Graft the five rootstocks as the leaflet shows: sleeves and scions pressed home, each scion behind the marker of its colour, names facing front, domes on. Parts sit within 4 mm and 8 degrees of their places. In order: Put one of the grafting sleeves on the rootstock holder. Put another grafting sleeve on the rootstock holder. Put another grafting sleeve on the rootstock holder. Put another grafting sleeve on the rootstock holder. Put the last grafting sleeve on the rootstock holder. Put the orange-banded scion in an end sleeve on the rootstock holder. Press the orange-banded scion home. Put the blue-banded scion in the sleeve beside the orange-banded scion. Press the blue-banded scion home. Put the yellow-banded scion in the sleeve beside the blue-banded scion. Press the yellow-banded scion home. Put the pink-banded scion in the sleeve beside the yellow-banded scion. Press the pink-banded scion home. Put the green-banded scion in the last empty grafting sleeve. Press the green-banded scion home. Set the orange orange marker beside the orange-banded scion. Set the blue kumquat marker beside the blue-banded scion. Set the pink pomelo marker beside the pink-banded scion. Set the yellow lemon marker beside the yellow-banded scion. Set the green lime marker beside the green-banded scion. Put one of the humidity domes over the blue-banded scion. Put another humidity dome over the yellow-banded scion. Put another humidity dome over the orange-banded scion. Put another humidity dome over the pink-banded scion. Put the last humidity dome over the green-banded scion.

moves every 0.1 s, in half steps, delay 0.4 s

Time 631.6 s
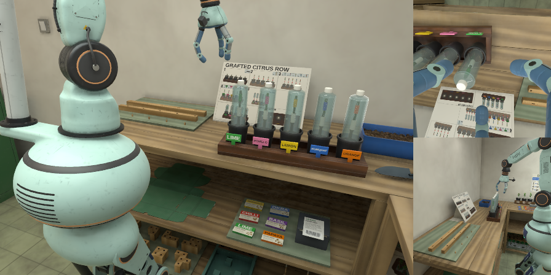C522 R511525494514599502435507576075t500454646i539522647m461522647e434434447

hold
R498498499
hold
hold
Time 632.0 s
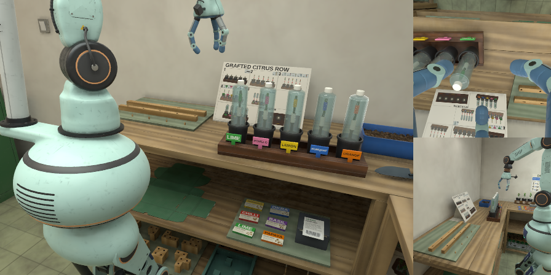C522 R507520491509600502435505576075t500454646i539522647m461522647e431434445

hold
hold
hold
hold
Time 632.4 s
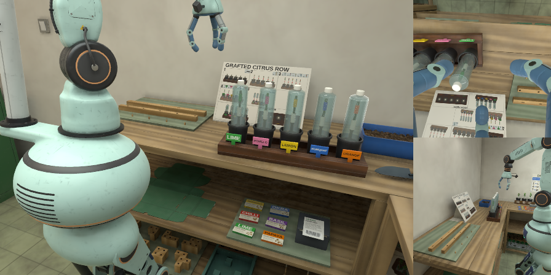C522 R507519491509600501435505576075t500454646i539522647m461522647e431434445

hold
hold
hold
hold
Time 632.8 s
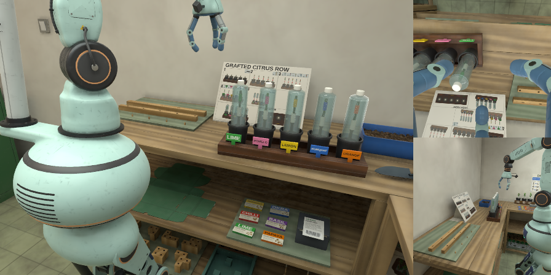C522 R507519491509600501435505576075t500454646i539522647m461522647e431434445

hold
hold
hold
hold
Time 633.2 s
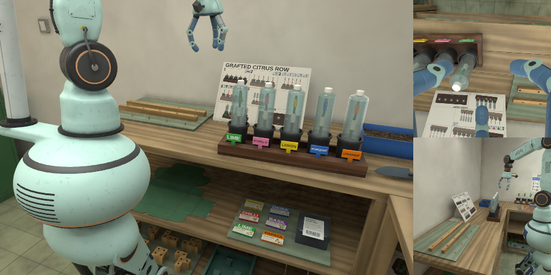C522 R507519491509600501435505576075t500454646i539522647m461522647e431434445

done
